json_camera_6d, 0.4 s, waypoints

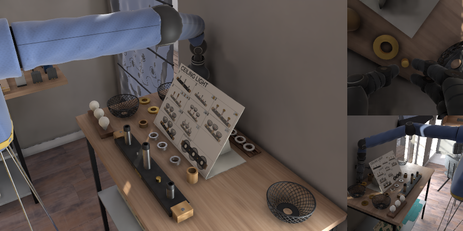R 111 -94 1605, 2 77 64, -88 -29 38, 20, tips 0 -22 176, 15 21 178, -15 21 178. Base. Camera 877, -2 -83 -55
{"arm": {"position": [0.111, -0.094, 1.605], "rotation": [-0.478, 0.570, -0.668, -0.878, -0.294, 0.378], "gripper": 0.020, "thumb": [0.000, -0.022, 0.176], "index": [0.015, 0.021, 0.178], "middle": [-0.015, 0.021, 0.178]}, "base": [0.000, 0.000, 0.000]}

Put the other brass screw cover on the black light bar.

{"arm": {"position": [0.115, -0.062, 1.632], "rotation": [-0.485, 0.574, -0.660, -0.874, -0.297, 0.384], "gripper": 0.020, "thumb": [0.000, -0.022, 0.176], "index": [0.015, 0.021, 0.178], "middle": [-0.015, 0.021, 0.178]}, "base": [0.000, 0.000, 0.000]}
